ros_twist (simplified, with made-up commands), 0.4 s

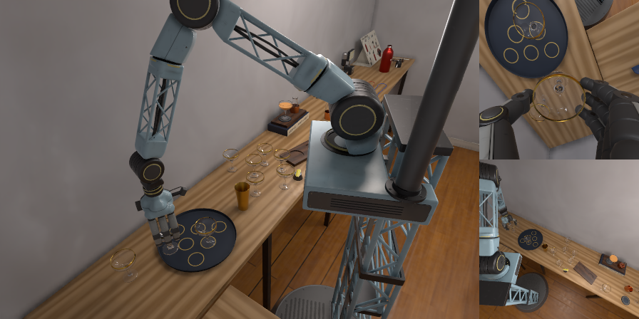R 636 189 276, 0 0 -100, -60 80 0, 88, tips 0 -58 176, 30 47 178, 0 54 178, -30 45 178. Camera 172 817 1072, 22 -79 -58, -97 -24 -5

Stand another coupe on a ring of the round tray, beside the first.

twist: {linear: {x: -0.086, y: -0.138, z: -0.140}, angular: {x: 0.00, y: 0.00, z: 0.08}}
gripper: {position: 0.074}
thumb: {thumb_x: 0.000, thumb_y: 0.000, thumb_z: 0.000}
index: {index_x: 0.000, index_y: 0.000, index_z: 0.000}
middle: {middle_x: 0.000, middle_y: 0.000, middle_z: 0.000}
ring: {ring_x: 0.000, ring_y: 0.000, ring_z: 0.000}
